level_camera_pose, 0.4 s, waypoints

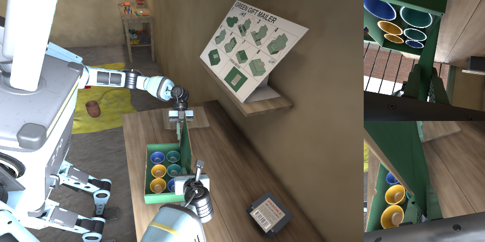R 57 609 360, -10 57 81, 99 0 12, 8. L 37 611 532, 7 57 -82, 100 0 9, 14. Base. Camera 1553, 4 69 72, 100 -6 0
R514652340490557581599500512008 L509653383507557418600500509014 B500500500

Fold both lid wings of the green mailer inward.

R514652340491557581599500511004 L506652389507557418600501509045
